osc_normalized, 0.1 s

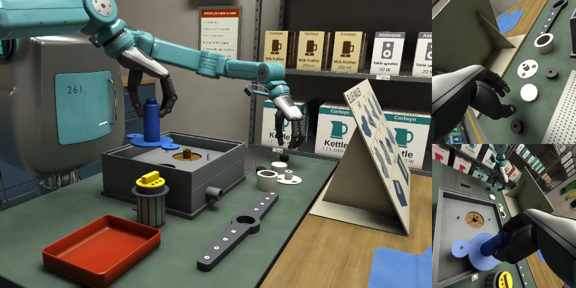R 442 -99 205, 0 0 -100, 70 71 1, 29, tips 15 26 124, 24 70 125, 6 69 125. L 634 297 73, -1 0 -100, -90 43 1, 29, tips 15 -25 125, 24 -68 125, 7 -69 125. Base. Camera 932 -725 348, -45 85 -26, 88 47 3

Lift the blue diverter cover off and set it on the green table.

[-0.028, -0.140, -0.014, -0.008, 0.004, -0.047, 0.71, 0.000, 0.000, 0.000, 0.000, 0.000, 0.000, 0.000, 0.000, 0.000, 0.023, -0.059, 0.006, -0.003, -0.013, 0.045, 0.39, 0.000, 0.000, 0.000, 0.000, 0.000, 0.000, 0.000, 0.000, 0.000, 0.000, 0.000, 0.000]
